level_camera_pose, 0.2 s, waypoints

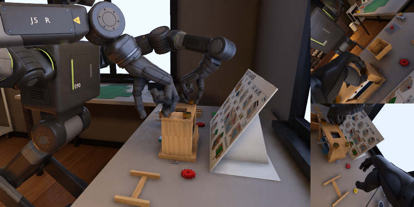R -6 156 473, 0 100 0, 96 0 29, 40, tips 15 19 124, 24 74 125, 6 74 125, -10 40 66, -21 39 59. L 137 213 774, -1 100 0, 88 1 -48, 18, tips 15 -29 124, 24 -62 126, 6 -63 125, -10 -43 56, -22 -42 51. Base. Camera 377, -1 28 96, 100 2 0
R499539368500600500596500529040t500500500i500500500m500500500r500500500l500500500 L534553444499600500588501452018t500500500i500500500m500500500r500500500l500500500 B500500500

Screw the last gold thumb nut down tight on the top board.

Rl499500500 L534553444499600501588501452003t499492497i499506498m500505498
